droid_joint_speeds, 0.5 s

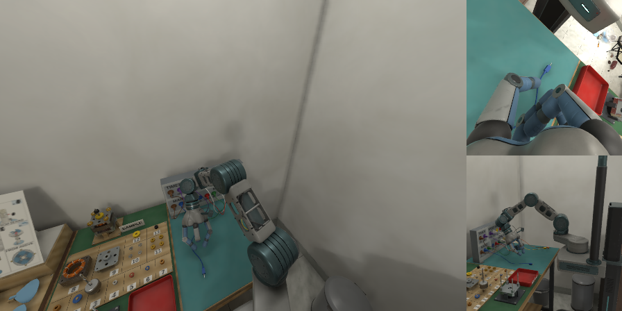R joints 30 -45 45 88 -56 75 -17, 437 103 79, -60 7 -80, 12 99 0, 21, tips 0 -22 158, -23 0 94, 0 18 157, 17 0 122. Torso joints 588. Base. Camera 22 126 762, 79 -35 -51, -41 -91 0

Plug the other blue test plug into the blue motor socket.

[0.18, -0.32, 0.28, 0.09, 0.09, -0.19, -0.11, 0.87, 0.000, 0.000, 0.000, 0.000, 0.000, 0.000, 0.000, 0.000, 0.000, 0.000, 0.000, 0.000, 0.002, 0.000, 0.000, 0.000]
